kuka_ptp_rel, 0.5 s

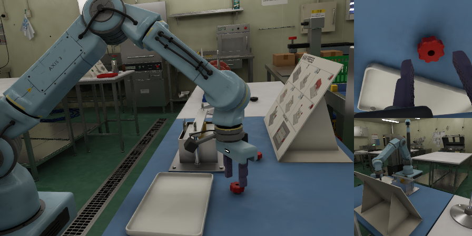R joints 59 44 -33 94 13 59 -64, 155 -541 43, 0 0 -100, -82 -57 0, 45. Torso joints 482. Camera -492 -551 364, 95 19 -27, 17 -98 -8

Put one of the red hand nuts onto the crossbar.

PTP_REL {A1 1.31, A2 2.45, A3 1.15, A4 -0.80, A5 1.69, A6 -1.95, A7 -0.32}
